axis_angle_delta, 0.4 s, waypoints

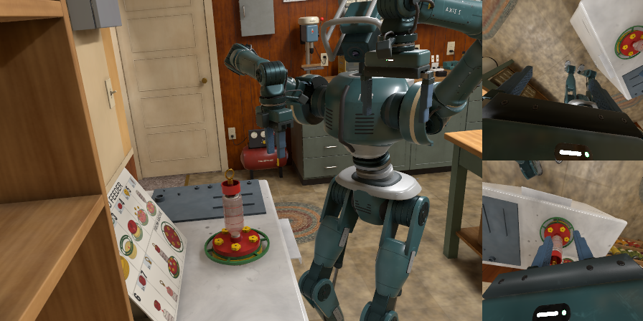R 438 -15 298, 0 1 -100, 22 97 1, 40. L 435 318 444, 0 0 -100, 0 -100 0, 110. Base. Camera 1187 716 653, -61 -72 -34, -74 67 -8

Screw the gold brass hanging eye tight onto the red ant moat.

done
